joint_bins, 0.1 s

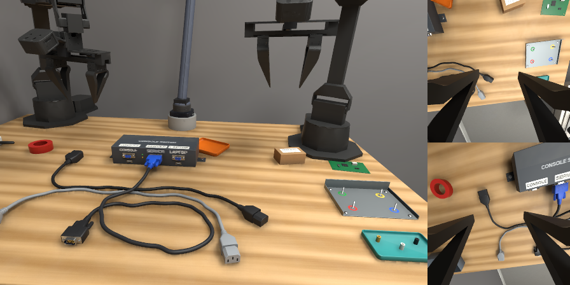R joints 51 21 72 -1 90 52, 349 -122 172, -2 -4 -100, 2 100 -4, 66. L joints 27 -4 92 -2 94 27, 356 323 234, -3 5 -100, 0 100 5, 52. Camera 880 301 310, -91 -19 -37, -21 98 3

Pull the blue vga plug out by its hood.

125 123 136 128 126 125 255 139 135 126 128 123 142 201
